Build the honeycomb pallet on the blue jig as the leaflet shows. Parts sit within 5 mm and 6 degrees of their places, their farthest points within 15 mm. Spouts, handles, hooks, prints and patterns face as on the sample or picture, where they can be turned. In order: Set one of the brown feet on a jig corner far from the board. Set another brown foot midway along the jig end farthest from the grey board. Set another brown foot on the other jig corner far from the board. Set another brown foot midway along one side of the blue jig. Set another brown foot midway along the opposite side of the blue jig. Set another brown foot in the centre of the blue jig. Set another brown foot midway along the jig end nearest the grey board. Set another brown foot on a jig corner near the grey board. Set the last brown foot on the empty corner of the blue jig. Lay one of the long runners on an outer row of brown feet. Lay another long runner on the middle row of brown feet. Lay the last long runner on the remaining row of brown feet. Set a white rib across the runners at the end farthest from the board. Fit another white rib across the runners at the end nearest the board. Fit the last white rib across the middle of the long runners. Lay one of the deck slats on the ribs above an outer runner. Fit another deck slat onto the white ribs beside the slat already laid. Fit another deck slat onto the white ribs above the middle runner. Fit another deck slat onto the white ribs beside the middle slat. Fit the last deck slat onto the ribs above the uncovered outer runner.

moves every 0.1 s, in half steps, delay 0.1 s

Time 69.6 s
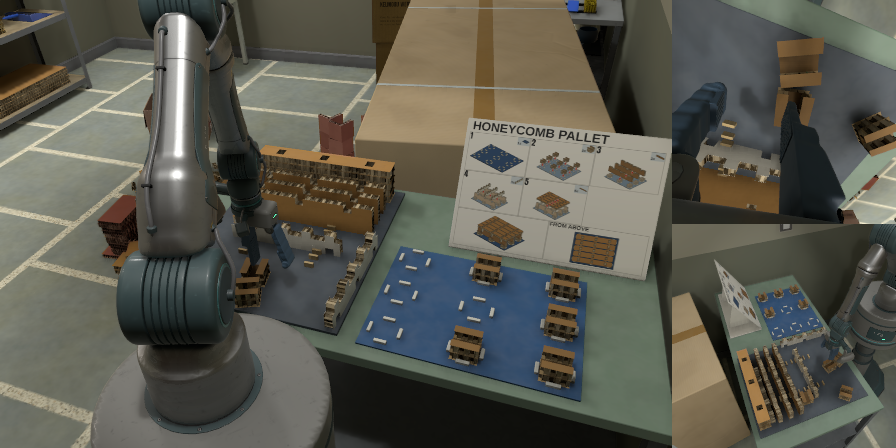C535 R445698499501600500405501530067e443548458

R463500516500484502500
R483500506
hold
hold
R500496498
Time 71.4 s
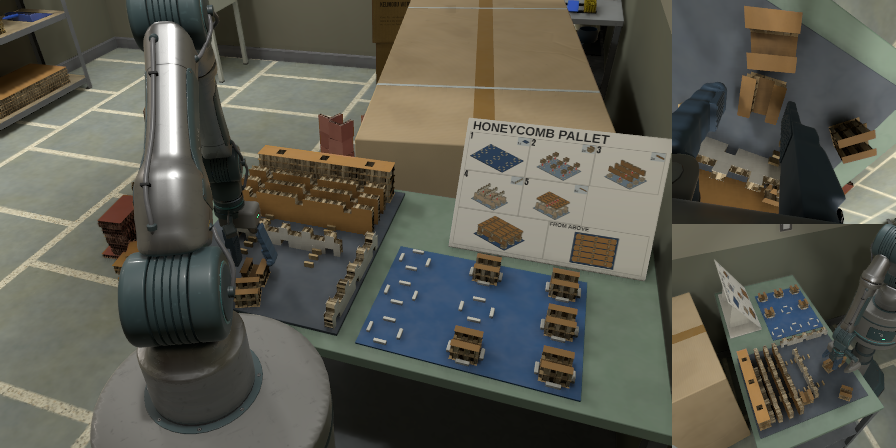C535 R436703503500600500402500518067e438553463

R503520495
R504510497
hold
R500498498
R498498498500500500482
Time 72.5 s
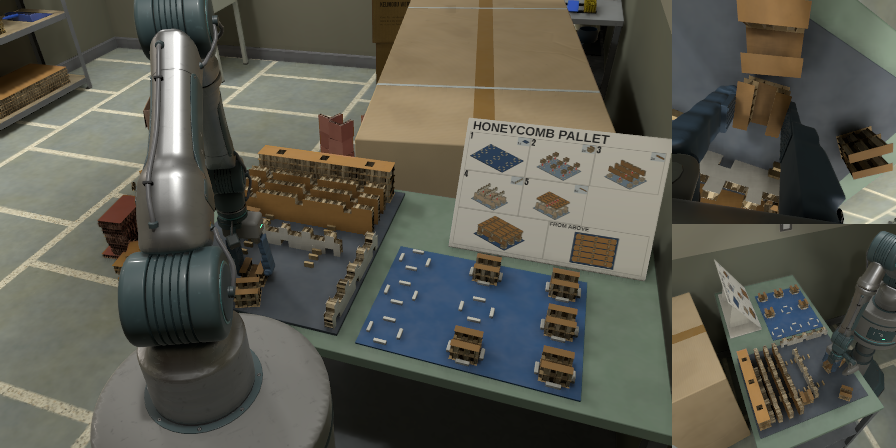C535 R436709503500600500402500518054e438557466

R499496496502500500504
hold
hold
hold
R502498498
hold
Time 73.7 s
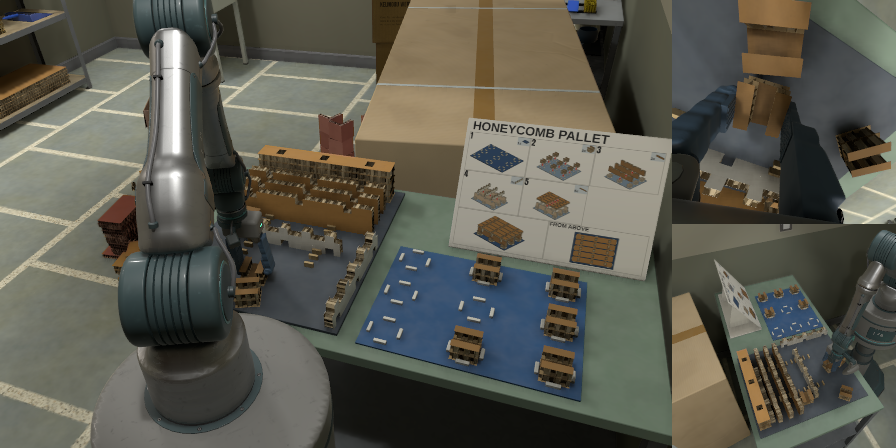C535 R437708503500600501402500518053e438556466

R513442494500496500500
R534440486500490500500
R561450478500482500500
R585468472500474500500
R597480468500468498500
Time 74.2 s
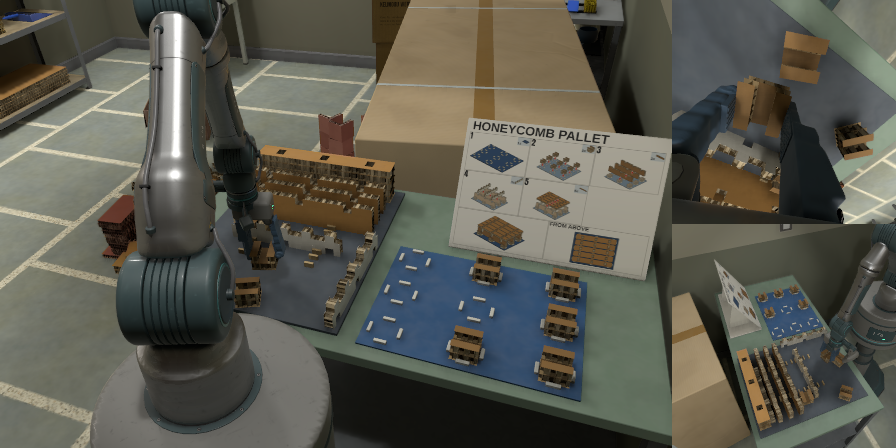C535 R446695500500600501400500507053e444547456

R602486463500468498500
R603486464500468498500
R605486464498468498500
R604488464498466498500
R605492464500466498500
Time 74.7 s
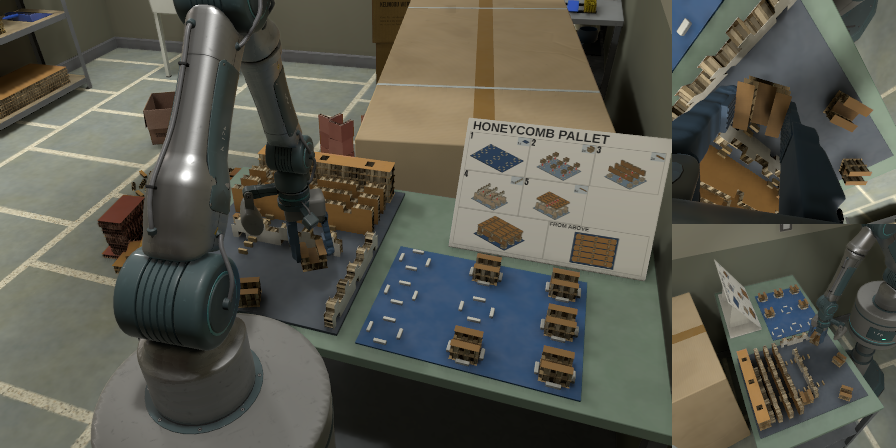C535 R474691491499600501403500477053e460543449

R606494462501468498500
R605498464499468497500
R603502464499468497500
R604508464499468497500
R605512465499468497500
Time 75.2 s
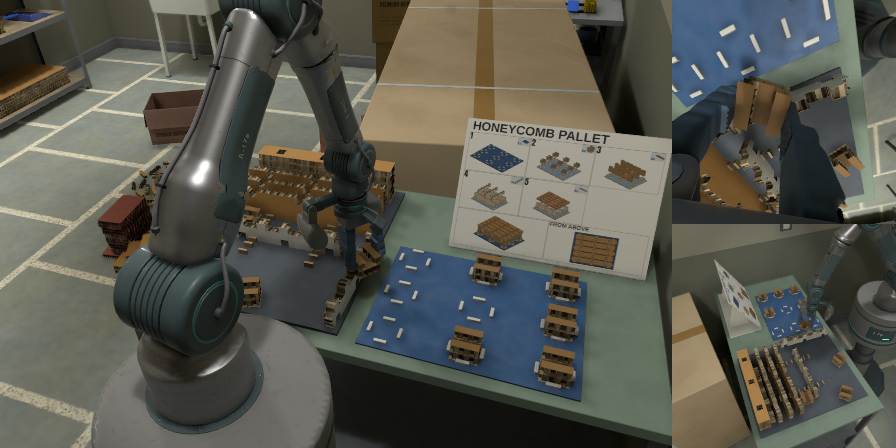C535 R503691481499600501414500448053e477543443

R604516464499466497500
R603518464500466497500
R603520464500468497500
R602520465500468497500
R603520464500468497500
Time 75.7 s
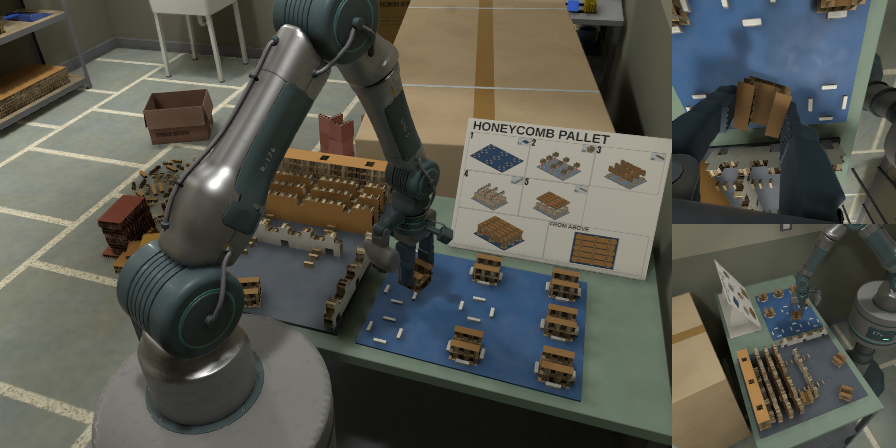C535 R531696472499600500434500425053e494550438

R603520464499468498500
R601520466499468498500
R594522469501470497500
R571524475501478497500
R548524484501486497500
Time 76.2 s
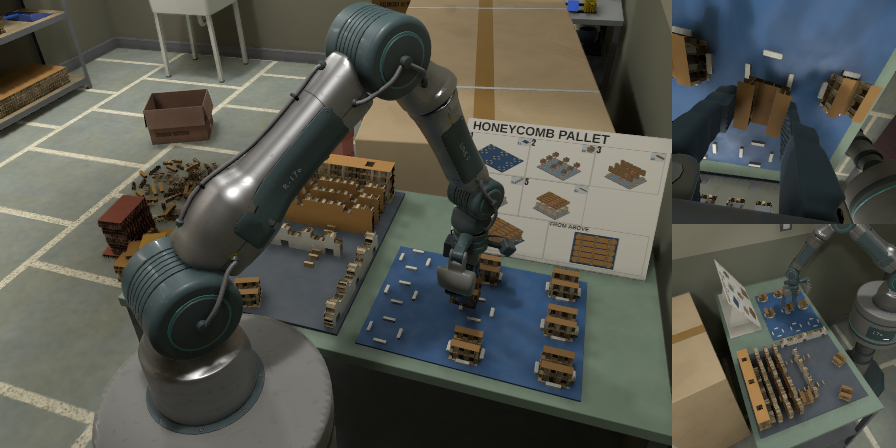C535 R557702463499600500458500409053e510560433

R523518492
R506512498499498498500
hold
R498500501
hold
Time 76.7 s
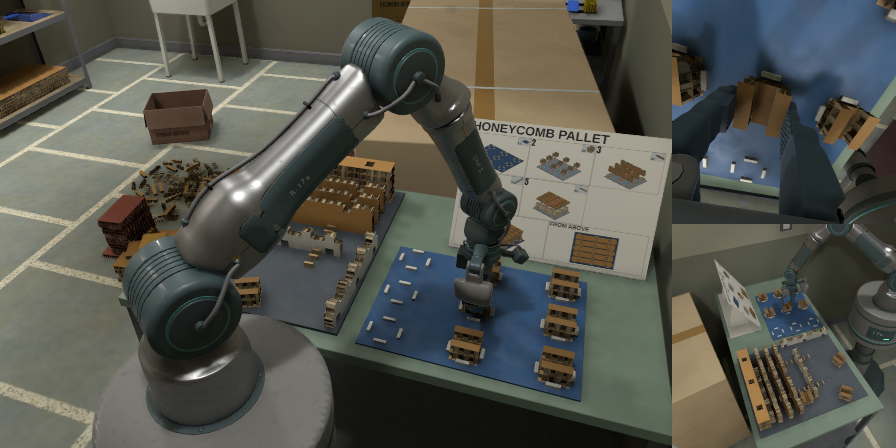C535 R562706462500600500463500407053e514565432

hold
R499500498
R498506501
R498510501
R497512499
R499512498
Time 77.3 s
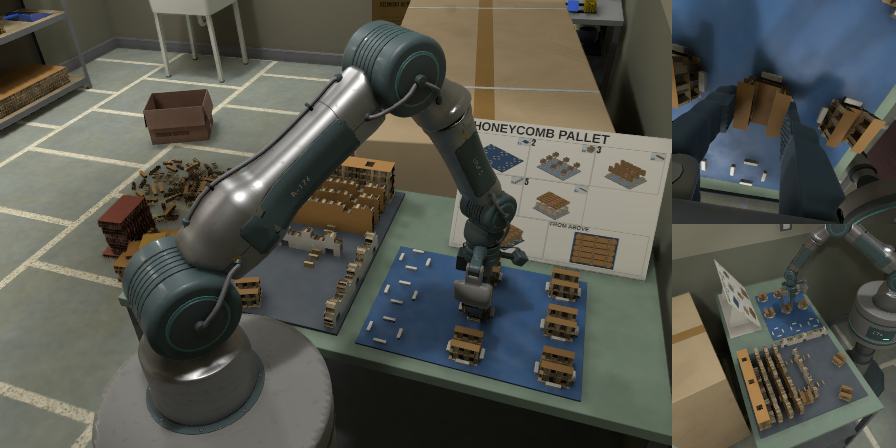C535 R562708462500600500463500407053e515566433

R499508498
R499502498
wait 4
R497500499
hold
hold
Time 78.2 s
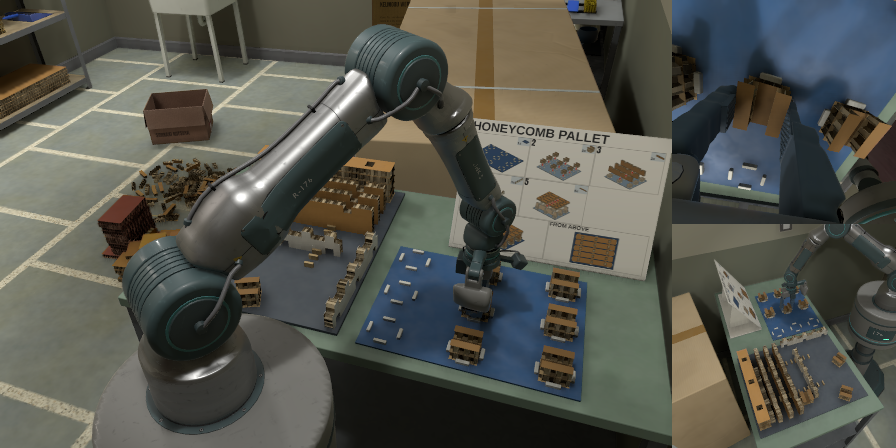C535 R562710462501600500463500407053e515567433

R499500498500500500510
hold
hold
hold
R497498499
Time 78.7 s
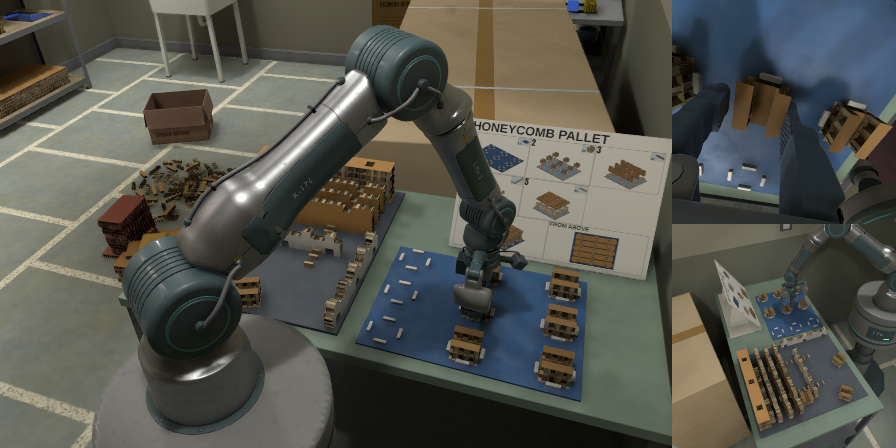C535 R562710462501600500463500407064e516568433

hold
hold
hold
R499492498
R498486496
R496472495
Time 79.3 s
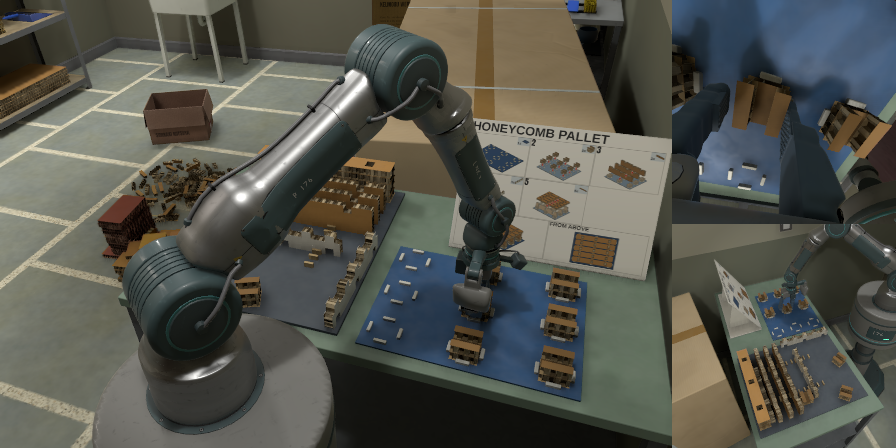C535 R562710462501600500463500407064e515567433

R490458497
R470454506500496500500
R448460515500490500500
R425472523500486500500
R409482529500484500503
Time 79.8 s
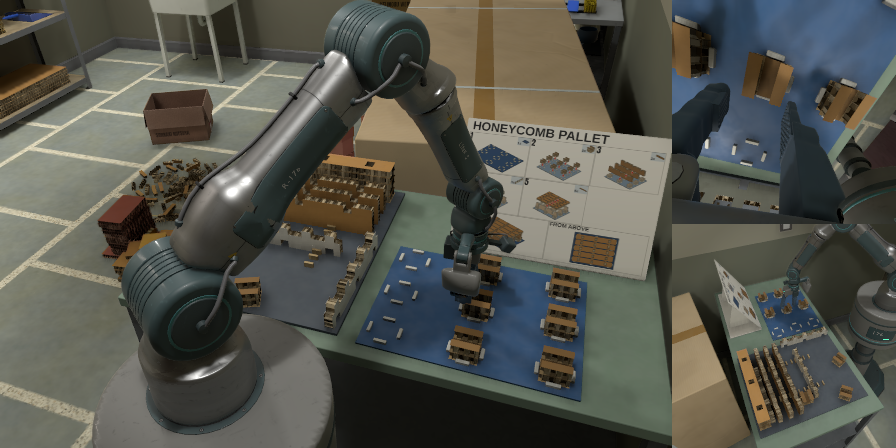C535 R554700464501600500467500406064e509559432

R398488530501484502500
R396488529501484502500
R398488529500484500500
R398488530500484500500
R398488529500484502500
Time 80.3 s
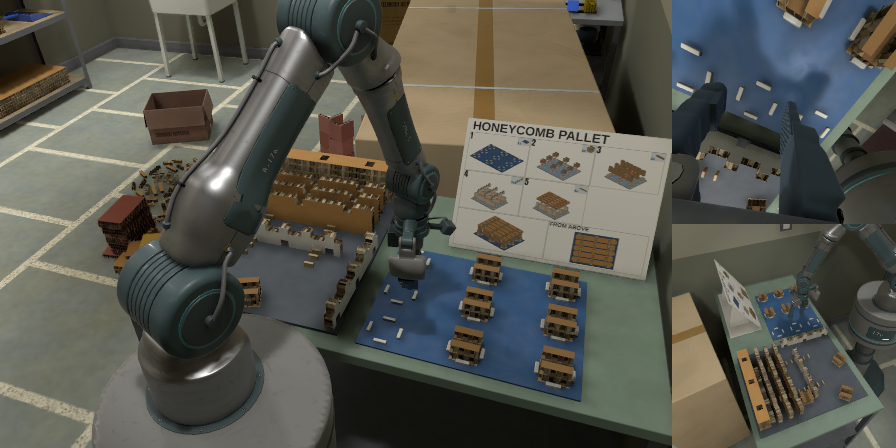C535 R526697473502600500482500402067e495551439

R398488530500482502500
R397490531500482502500
R399492531500484502500
R398494529500484502500
R399496530502484502500
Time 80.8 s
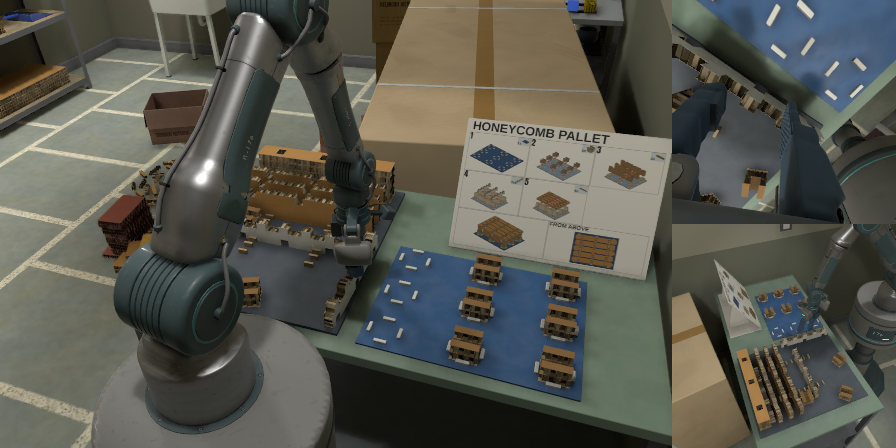C535 R499695482501600500498500400067e478546445

R398500529502484502500
R397502530500484502500
R396502529500482502500
R397502530500482502500
R398502530502484502500
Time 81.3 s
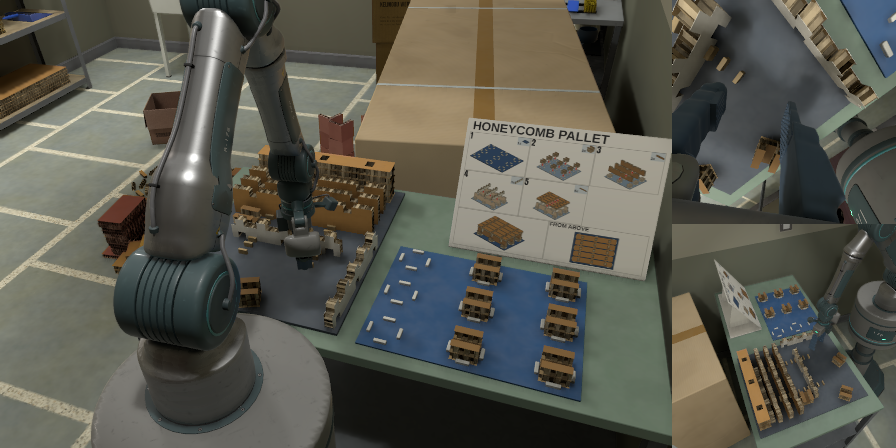C535 R471696490501600500514500401067e462545451

R398504531502484502500
R399504530500482502500
R399502532500482502500
R397502532501484502500
R397502531501484502500
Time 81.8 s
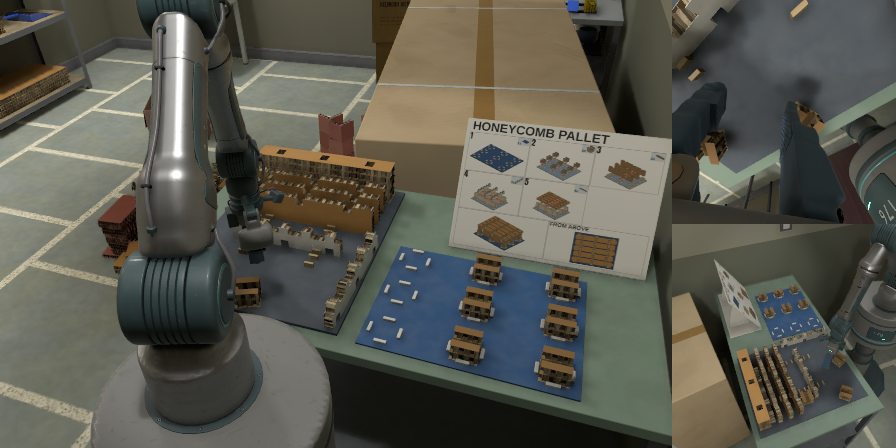C535 R443697499501600500529500404067e444547457

R398502530501484503500
R398502532501484503500
R402504531499484502500
R409502529499484502500
R431502521501488503500
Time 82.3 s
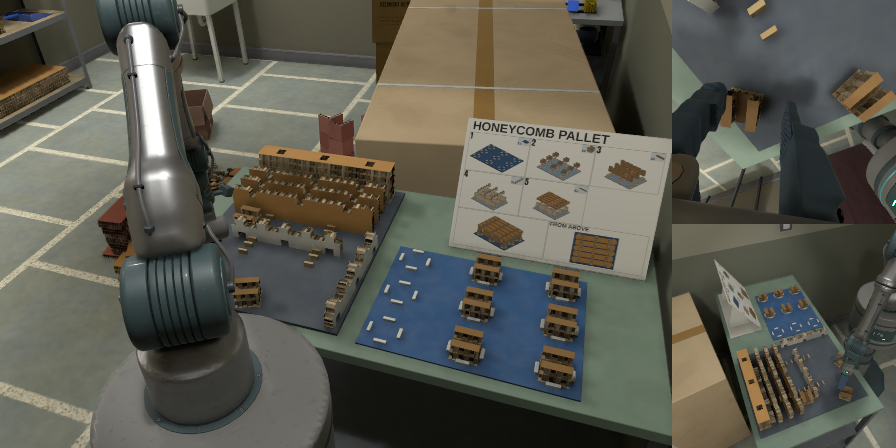C535 R416698507501600500544499410067e428551460

R456500512501494503500
R480498503
R493496501502498501500
R500496500
R501498498
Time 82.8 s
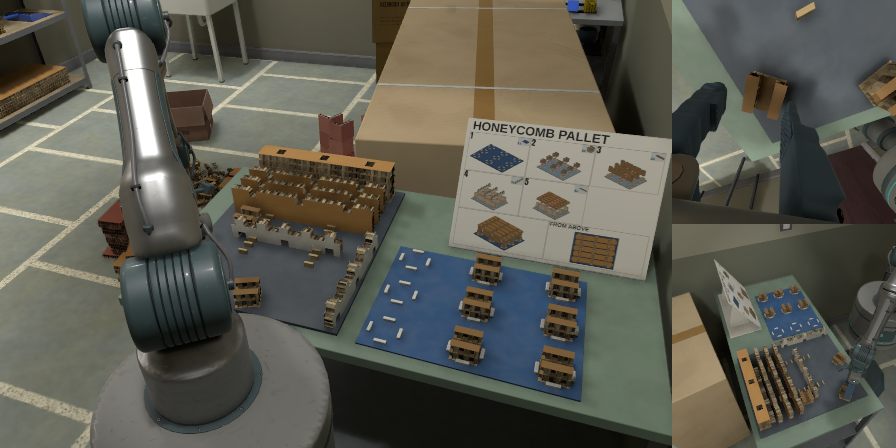C535 R408699510500600500548500412067e422554461

hold
hold
R499504497
R501510498
R501522498
R500530500
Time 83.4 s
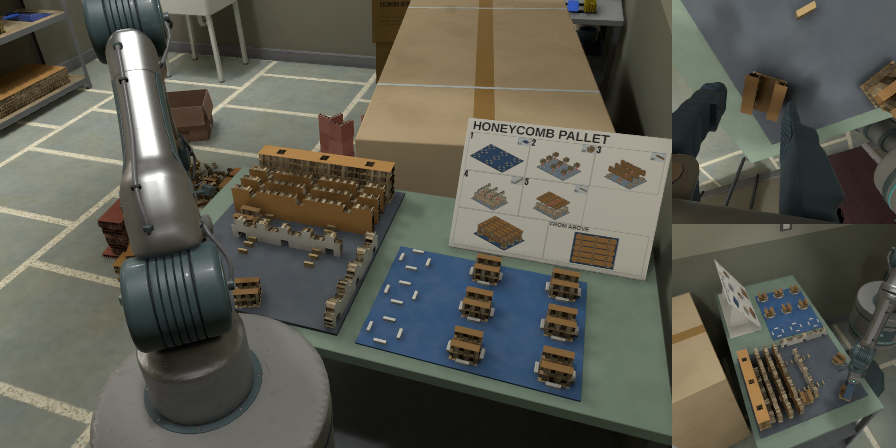C535 R408700510500600500548500412067e422555462

R498534499
R497530501
R498522499
R500510500
R500502500
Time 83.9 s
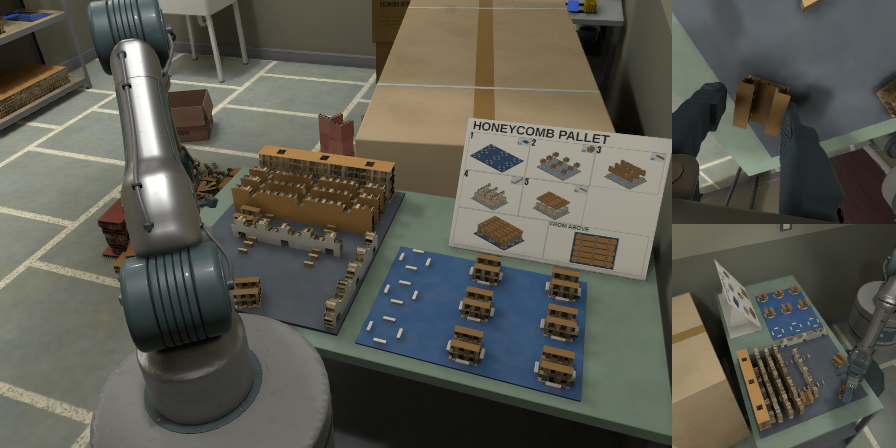C535 R408709511500600500548500412067e420561466

hold
R499498497
R499498497500500500482
hold
hold
hold
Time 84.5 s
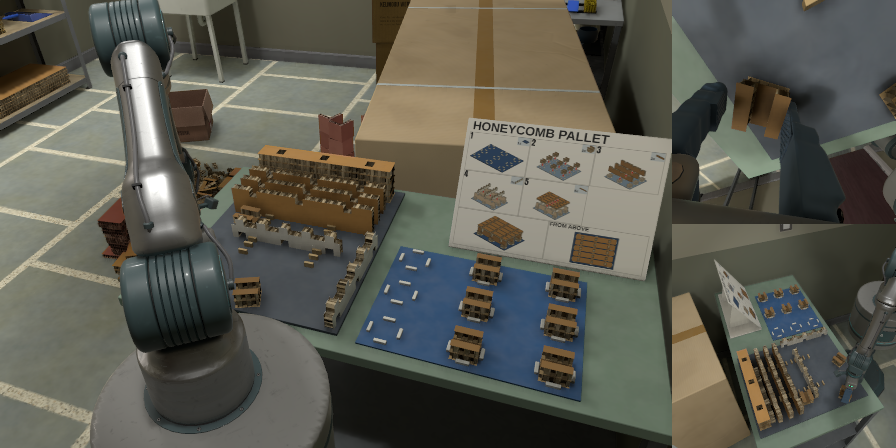C535 R408709511500600500548500412066e420561467

hold
hold
R499496497500500500493
R499496497500500500504
hold
hold
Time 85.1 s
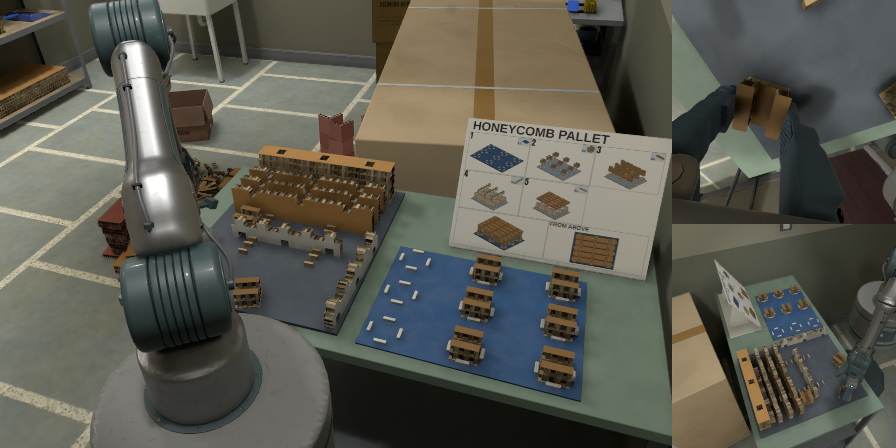C535 R408709511500600500548500412053e420561467

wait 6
R501488498
R502476496
R510460494500502500500
R524450490500506500500
R552454483500512500500
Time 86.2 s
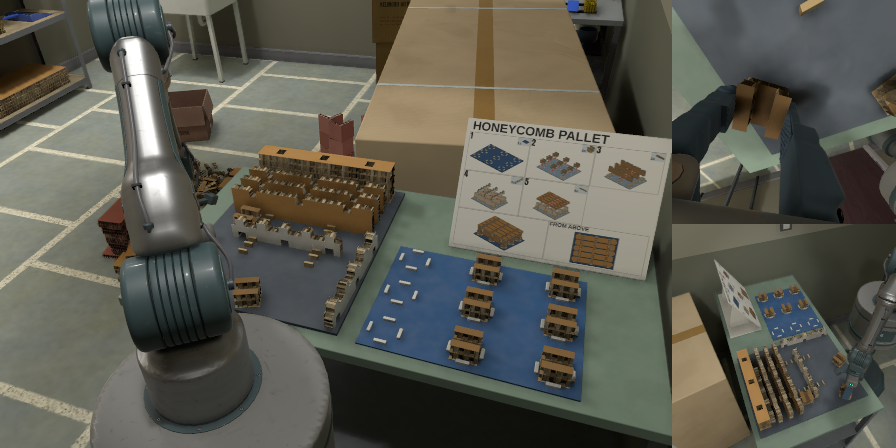C535 R409705511500600500548500412053e422558464

R578466475500518500500
R594478470500520500500
R601486470500522500500
R605488468499522497500
R604486468499524497500
